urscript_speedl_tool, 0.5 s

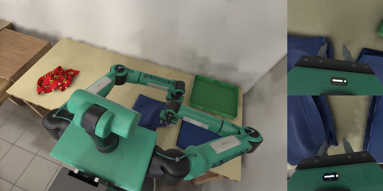R 185 974 420, -4 100 1, 94 4 -34, 50. L 236 973 564, -4 100 2, 94 5 -35, 50. Base. Camera 1006, 3 84 55, 100 -4 0

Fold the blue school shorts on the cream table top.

speedl(in_tool([0.000, 0.006, 0.000, -0.08, 0.00, 0.00]), a=5) # right
rq_move(139) # right
speedl(in_tool([0.001, 0.008, 0.001, -0.08, -0.01, 0.00]), a=5) # left
rq_move(139) # left
set_base([0.000, 0.000, 0.000])
